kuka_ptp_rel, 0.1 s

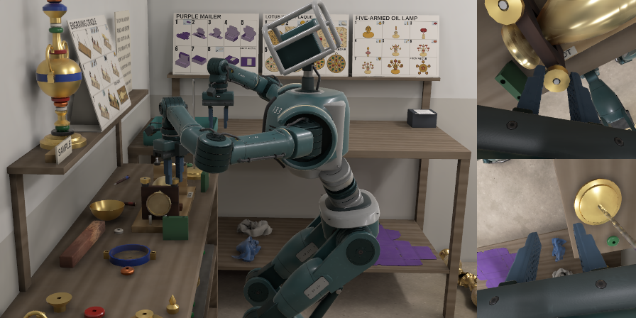R joints 102 77 -75 126 -71 110 -38, 320 -321 954, -1 -1 -100, 100 0 -1, 40. L joints 91 44 -78 110 -85 102 -156, 418 169 894, 0 0 -100, -69 -73 0, 28. Torso joints 256. Base. Camera 180 1933 1420, 3 -97 -25, -100 -3 1

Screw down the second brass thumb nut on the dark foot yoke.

L: PTP_REL {A1 -0.03, A2 -0.03, A3 0.04, A4 -0.03, A5 -0.05, A6 -0.01, A7 -0.71}
L: GRIP(39.9)
